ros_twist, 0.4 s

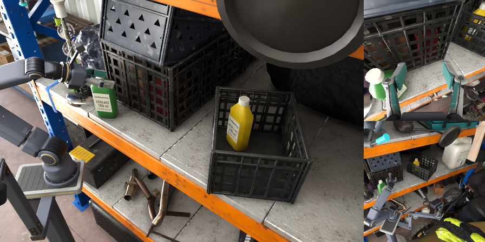R 336 89 1366, 81 36 -46, 41 -91 2, 69. Camera 483 -791 1911, 10 75 -65, 99 -12 1

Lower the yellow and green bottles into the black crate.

twist: {linear: {x: -0.167, y: 0.132, z: -0.010}, angular: {x: 0.02, y: 0.02, z: 0.20}}
gripper: {position: 0.069}
